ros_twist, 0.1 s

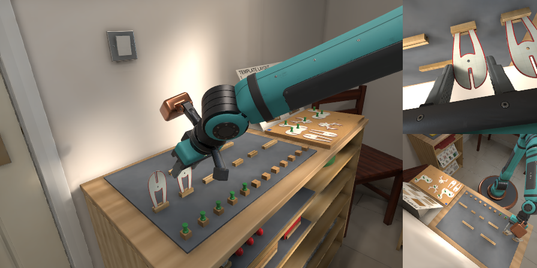R 542 376 85, 62 16 -77, -25 97 0, 48. Base. Camera 47 574 377, 83 -43 -35, -48 -88 -6

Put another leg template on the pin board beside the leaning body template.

twist: {linear: {x: 0.000, y: -0.003, z: 0.078}, angular: {x: 0.00, y: 0.00, z: 0.00}}
gripper: {position: 0.044}
cmd_vel: {linear: {x: 0.000, y: 0.000}, angular: {z: 0.00}}
